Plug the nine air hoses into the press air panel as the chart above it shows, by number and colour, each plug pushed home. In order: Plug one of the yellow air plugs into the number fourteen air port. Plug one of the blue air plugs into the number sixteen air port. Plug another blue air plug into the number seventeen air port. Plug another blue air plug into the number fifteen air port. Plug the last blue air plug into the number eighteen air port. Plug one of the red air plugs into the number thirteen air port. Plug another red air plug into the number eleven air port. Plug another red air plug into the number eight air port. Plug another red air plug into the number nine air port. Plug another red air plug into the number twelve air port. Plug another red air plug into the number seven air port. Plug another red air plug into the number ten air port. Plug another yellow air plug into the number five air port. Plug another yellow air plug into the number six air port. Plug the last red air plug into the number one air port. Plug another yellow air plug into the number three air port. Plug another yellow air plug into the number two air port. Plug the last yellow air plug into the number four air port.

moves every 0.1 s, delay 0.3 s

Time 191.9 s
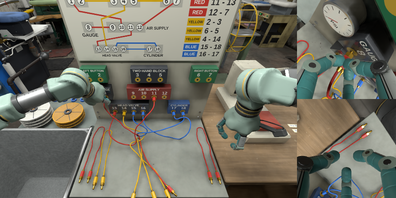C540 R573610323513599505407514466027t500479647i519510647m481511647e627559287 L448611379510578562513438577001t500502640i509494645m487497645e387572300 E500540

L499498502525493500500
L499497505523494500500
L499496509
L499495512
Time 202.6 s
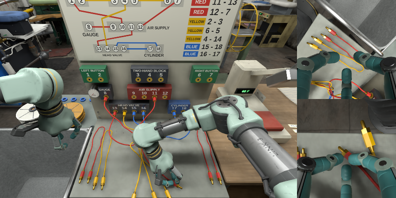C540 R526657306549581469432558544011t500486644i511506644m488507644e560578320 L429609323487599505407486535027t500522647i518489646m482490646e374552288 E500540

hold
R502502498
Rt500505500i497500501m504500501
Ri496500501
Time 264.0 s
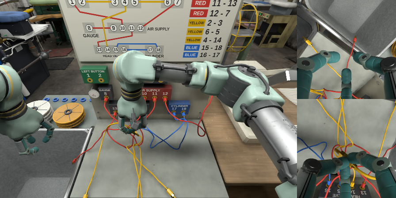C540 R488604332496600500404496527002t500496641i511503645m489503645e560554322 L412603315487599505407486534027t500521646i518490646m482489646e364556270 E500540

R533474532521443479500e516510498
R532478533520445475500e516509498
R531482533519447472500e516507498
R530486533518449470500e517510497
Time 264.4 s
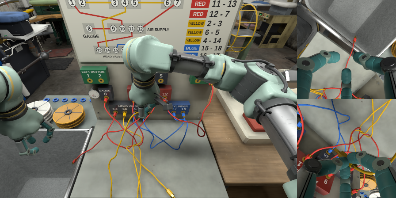C540 R499593343501597524407509465002t500496641i511503645m489503645e567552322 L411603315487599505407486534027t500521646i518490646m482489646e364556270 E500540

R527490534517454470500e517516496
R522497534514462475500e512526497
R517501534510472480500e505533498
R511502531506483488500
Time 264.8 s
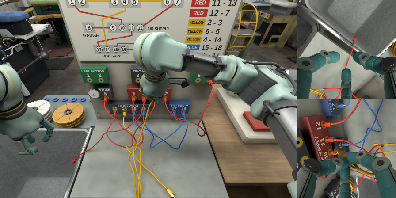C540 R508587354506589545446541427002t500496641i511503645m489503645e572554321 L411603315487599505407486534027t500521646i518490646m482489646e364556270 E500540

R507504525503492493500
R503503515
R501500507501499499500
hold
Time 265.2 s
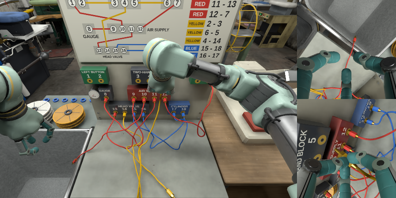C540 R514587365508581558486559420002t500496641i511503645m489503645e575561320 L411604315487599505407486534027t500521646i518490646m482489646e364556270 E500540

hold
hold
R502498498
hold
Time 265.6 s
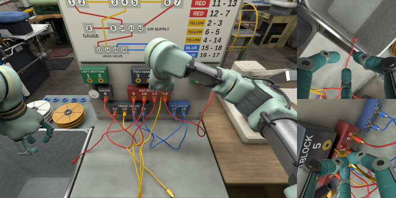C540 R515588369508580559489560421002t500496641i511503645m489503645e574565320 L411603315487599505407486534027t500521646i518490646m482489646e364556270 E500540

hold
hold
hold
hold
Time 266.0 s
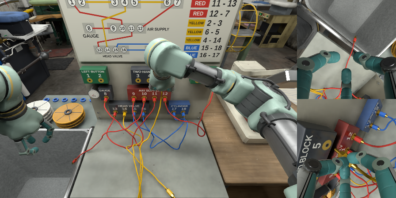C540 R515588369508580560489560421002t500496641i511503645m489503645e574565320 L411603315487599505407486534027t500521646i518490646m482489646e364556270 E500540

hold
hold
R500499504501497500500
R499499510502494500500
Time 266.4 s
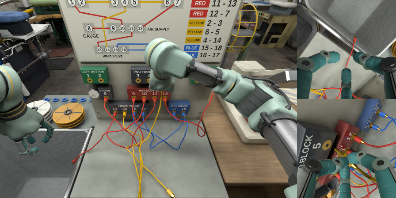C540 R515587369508580560489560421002t500496641i511503645m489503645e574565320 L411603315487599505407486534027t500521646i518490646m482489646e364556270 E500540

R499500514502493500500
R500499514
R502499514
R502498513
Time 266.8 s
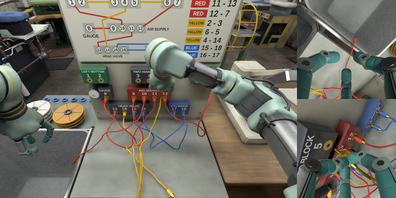C540 R514587371507580560491561421002t500496641i511503645m489503645e574566320 L411603315487599505407486534027t500521646i518490646m482489646e364556270 E500540

R502498512e490508501
R502497510e490507501
Rt500505498
R502498505
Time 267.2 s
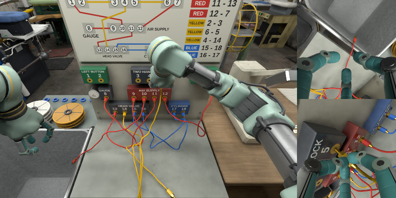C540 R514588375505579561495561421002t500496641i511503645m489503645e573570320 L411603315487599505407486534027t500521646i518490646m482489646e364556270 E500540

hold
hold
hold
hold
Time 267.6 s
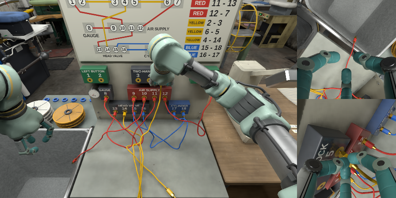C540 R514587378504579561495561421002t500497641i511505645m489504645e571571321 L411603315487599505407486534027t500521646i518490646m482489646e364556271 E500540

hold
hold
hold
hold
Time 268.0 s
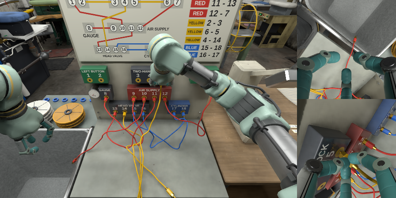C540 R514587378504579561495561421001t500498641i511505645m489505645e571571321 L411603315487599505407486534027t500521646i518490646m482489646e364556271 E500540

R502499500507500500500t500506496i479490486m521489485
R502500500513499500500t500514490i471485476m530484475
R503500499521498500500t500515489i470484474m531484473
R503500500525498500500i469484474
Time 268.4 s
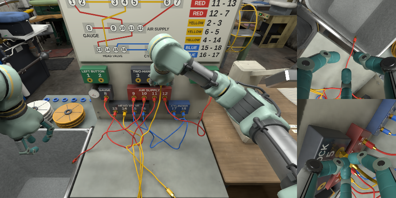C540 R514587378504579561495561421001t500498641i511505645m489505645e571571321 L411603315487599505407486534027t500521646i518490646m482489646e364556271 E500540

R504499502526498500500
R503498504524498500500t500511491m531483473
R503497507t500511492
R503496510
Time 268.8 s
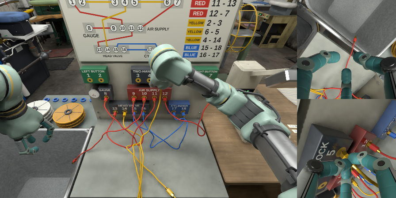C540 R514587378503569573496573432001t500501639i511505645m489505645e573577319 L411603315487599505407486534027t500521646i518490646m482489646e364556271 E500540

R503496512503500500500
R503496512500501500500i469483473
R503495510499501501500
R503495510499501501500
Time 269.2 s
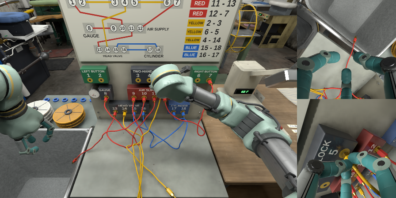C540 R514587380502554584498584446002t500502638i511505645m489506645e576583317 L411603316487599505407486534027t500521646i518490646m482489646e364556272 E500540

hold
hold
hold
R503497507502501500500
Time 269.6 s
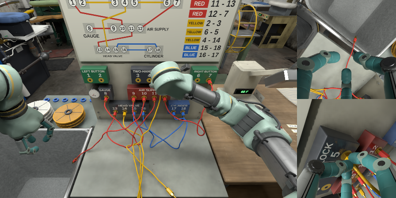C540 R514587381501556583497583444003t500504637i512506646m489507645e576582318 L411603316487599505407486534027t500521646i518490646m482489646e364556272 E500540

hold
Rt500507495
R503497505t500506495
R502498501t500499500i476487482m523486482
R501498496t500484507i493497495m506496495
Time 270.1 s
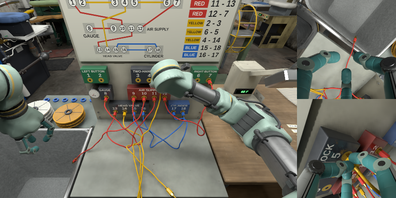C540 R514587382501557582497582443005t500505636i512506646m489507646e575582318 L411603316487599505407486534027t500521646i518490646m482489646e364556272 E500540

R501498495t500475510i507505501m492504501
R501496495t500476509i509507502m490506502
R501496490i510507502m489507502
R501494485t500491503i505504501m495503501
R500491473499502502500t500493502i501501500m499501500
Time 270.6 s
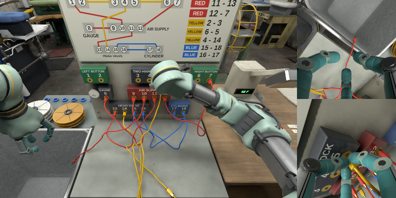C540 R514587380502556583497583444009t500490643i512506645m488506645e576582317 L411603316487599505407486534027t500521646i518490646m482489646e364556271 E500540

R498490460497504505500t500497501
R494491450495507510500t500501500e492489505
R491494445492511514500e499462510
R488499441490514519500e503432512
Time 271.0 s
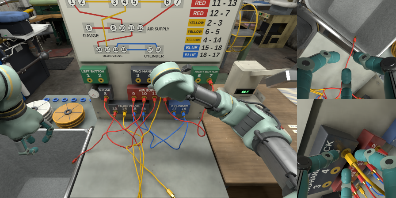C540 R514586377502555583497583445032t500476647i521512647m479512647e576582316 L411603315487599505407486534027t500521646i518490646m482489646e364556270 E500540

R486507435486520524500e502406512
R485516428483526528500e494403508
R485529423479533531500
R483541421477538532500
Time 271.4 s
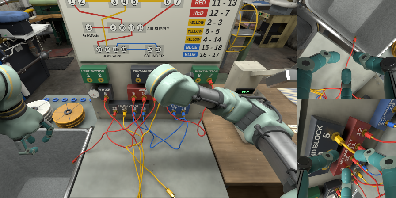C540 R511584361501561579481578441031t500477647i521512647m479512647e575574319 L411603315487599505407486534027t500521646i518490646m482489646e364556270 E500540

R482553425476541531500
R480562431476542529500e464506505
R481569439477542526500e467531505
R481575446479542523500e471550504 Le501502502
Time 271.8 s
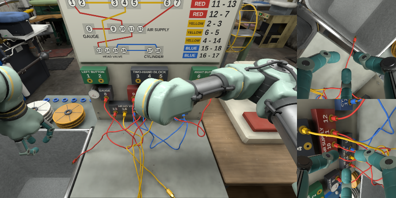C540 R505592340502574567443555440031t500477647i520512647m479512647e571548321 L411604315487599505407486534027t500521646i518490646m482489646e364556270 E500540

R482580453480541520500e476564501
R483582459482539517500e482572497
R485575467484534513500e491571494
R488563474487527510500e496564491
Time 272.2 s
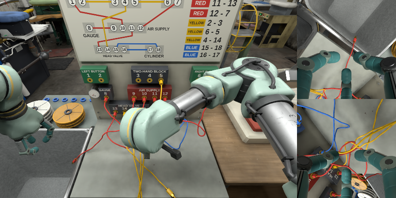C540 R499612320503589546409521464031t500477647i520512647m479512647e560551323 L412603315487599505407486534027t500521646i518490646m482489646e364556271 E500540

R493542484491518506500
R497523491
hold
R501501498500501501500
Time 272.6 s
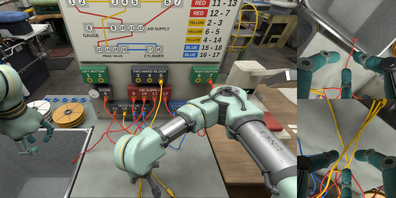C540 R494636308503596528400503499031t500477647i520512647m479512647e555572321 L412603315487599505407486534027t500521646i518490646m482489646e364556271 E500540

hold
hold
R501507501
R501515503
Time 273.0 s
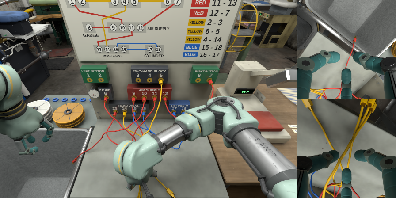C540 R493642306502597524400500508031t500477647i520512647m479512647e555578320 L412603315487599505407486534027t500521646i518490646m482489646e364556271 E500540

R502521505
R502521505
R502519504
R502515503
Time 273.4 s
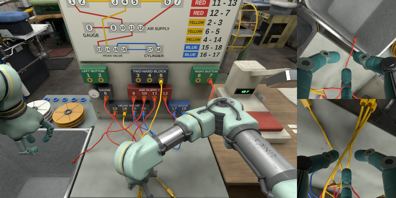C540 R493643306502597524400500508031t500477647i520512647m479512647e556579320 L412603315487599505407486534027t500521646i518490646m482489646e364556271 E500540

hold
R501504500
hold
R501500499t500505500i496498500m503498500
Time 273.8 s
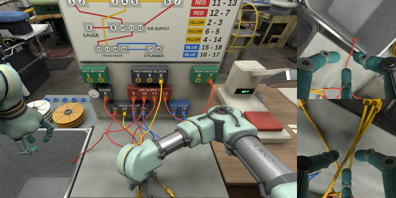C540 R493650308502597524400500508031t500477647i520512647m479512647e557585318 L412603315487599505407486534027t500521646i518490646m482489646e364556271 E500540

Ri496497500m504498500
Rt500506500i496497500m504498500
Rt500506500i495497500m504497500
Rt500506500i495497500m504497500
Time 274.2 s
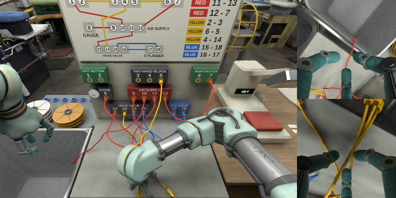C540 R493651309502597524400500508029t500478647i520512647m480512647e558586318 L412603315487599505407486534027t500521646i518490646m482489646e364556271 E500540

Rt500506500i495497500m504497500
Rt500506500i495497500m505498500
Rt500506500i495497500m505498500
Rt500506500i495497500m505498500
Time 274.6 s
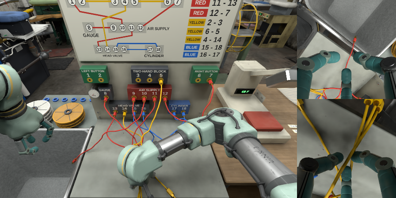C540 R493652309502597524400500508015t500486647i514508647m485508647e558587318 L412603315487599505407486534027t500521646i518490646m482489646e364556271 E500540

Rt500506500i495497500m505497500
Rt500506499i494497499m505497499
Rt500505499i493496499m505496499
R501497499i493496498m506496499
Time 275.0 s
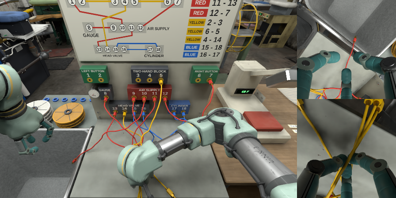C540 R493652309502597524400500508002t500494647i509505647m490506647e558587318 L412603315487599505407486534027t500521646i518490646m482489646e364556271 E500540

R501491498499500500500m506495499
R502483496498500500500m507495498e502491503
R503473494497500501500t500508496i490494494m509494495e502480506
R504465492496500501500t500515492i482489489m516490489e502474507
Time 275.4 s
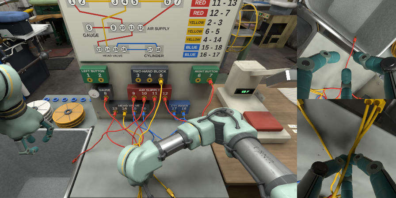C540 R493652309502597524400500508000t500495648i507504649m492505648e558586318 L412603315487599505407486534027t500521646i518490646m482489646e364556271 E500540

R505459492496499501500t500521488i475485482m523486482e504466509
R506457492495499500500t500521487i474485481m524485482e505463509
R510456496496497500500e510463507
R515457499496496500500m523485482e517465505
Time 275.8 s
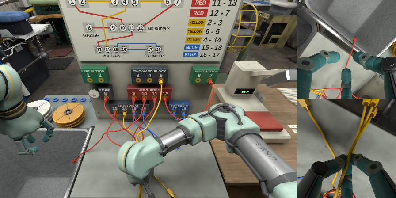C540 R494645307501598522400500508000t500495649i506504649m494505649e558582319 L412603315487599505407486534027t500521646i518490646m482489646e364556271 E500540

R519458503497494500500e525469503
R522461506497493500500
R520466507497493500500
R518473506
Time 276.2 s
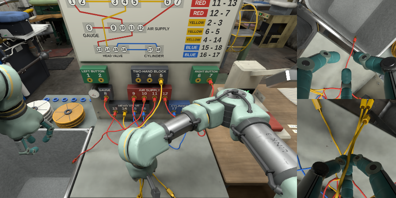C540 R496633306500598518400499505000t500496648i506505649m494505648e561570321 L412603315487599505407486534027t500521646i518490646m482489646e364556271 E500540

R512482503498497500500
hold
hold
hold
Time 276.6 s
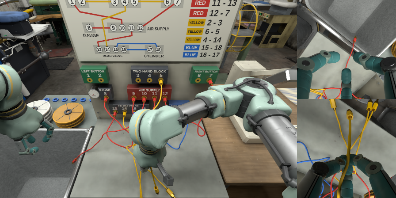C540 R502622308499599515400499498000t500496648i506505649m494505648e569562321 L411603315487599505407486534027t500521646i518490646m482489646e364556271 E500540

hold
hold
hold
R501499499
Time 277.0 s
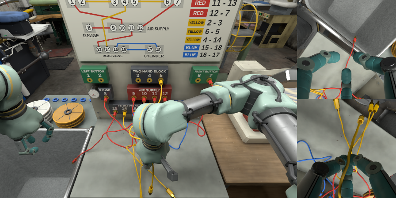C540 R503620308499599514400499497000t500496648i506505649m494505648e571560321 L411603315487599505407486534027t500521646i518490646m482489646e364556270 E500540

hold
hold
hold
hold
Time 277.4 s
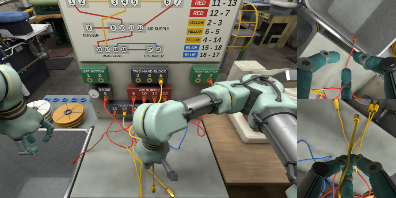C540 R503620309499599514400499497000t500496648i506505649m494505648e571560321 L411603315487599505407486534027t500521646i518490646m482489646e364556270 E500540

hold
hold
hold
hold
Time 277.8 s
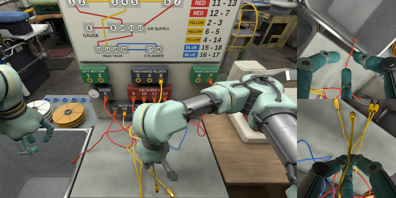C540 R503620309499599514400500497000t500496648i506505649m494505648e571560321 L411603315487599505407486534027t500521646i518490646m482489646e364556270 E500540

hold
hold
hold
hold
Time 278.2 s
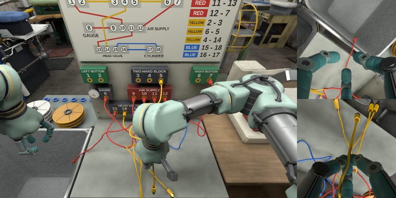C540 R503620309499599514400499497000t500496648i506505649m494505648e571560321 L411603315487599505407486534027t500521646i518490646m482489646e364556270 E500540

hold
hold
hold
hold
